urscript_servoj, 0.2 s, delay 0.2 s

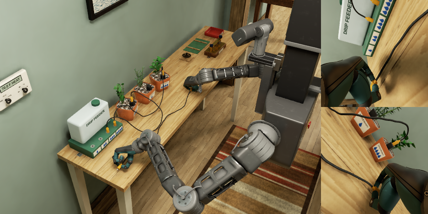R joints 52 53 -62 105 24 -79 43, 598 -323 26, 5 -40 -92, 100 0 5, 0, tips 17 36 105, 18 58 108, 6 45 63, -10 42 56. L joints 37 49 -44 101 8 -81 28, 606 395 23, 5 59 -81, -100 -3 -8, 2, tips 19 -34 107, 18 -58 108, 7 -45 63, -10 -43 56. Torso joints 304. Base. Camera -135 1182 1239, 42 -66 -63, -85 -53 -2
servoj([0.9092, 0.9302, -1.0874, 1.8325, 0.4196, -1.3758, 0.7462]) # right
rq_move(254) # right
set_thumb([0.017, 0.036, 0.105]) # right
set_index([0.018, 0.058, 0.108]) # right
set_middle([0.006, 0.045, 0.063]) # right
set_ring([-0.010, 0.042, 0.056]) # right
servoj([0.6420, 0.8557, -0.7691, 1.7681, 0.1356, -1.4191, 0.4960]) # left
rq_move(249) # left
set_thumb([0.019, -0.034, 0.107]) # left
set_index([0.018, -0.058, 0.108]) # left
set_middle([0.007, -0.045, 0.063]) # left
set_ring([-0.010, -0.043, 0.056]) # left
set_torso([0.304])
set_base([0.000, 0.000, 0.0000])

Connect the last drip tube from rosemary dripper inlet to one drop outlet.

servoj([0.9128, 0.9594, -0.9846, 1.9066, 0.4832, -1.3745, 0.9143]) # right
rq_move(255) # right
set_thumb([0.020, 0.047, 0.100]) # right
set_index([0.021, 0.045, 0.100]) # right
set_middle([0.006, 0.045, 0.062]) # right
set_ring([-0.010, 0.043, 0.054]) # right
servoj([0.5982, 0.8449, -0.6694, 1.8151, 0.0989, -1.4418, 0.7243]) # left
rq_move(255) # left
set_thumb([0.019, -0.047, 0.099]) # left
set_index([0.021, -0.045, 0.101]) # left
set_middle([0.007, -0.046, 0.062]) # left
set_ring([-0.010, -0.044, 0.055]) # left
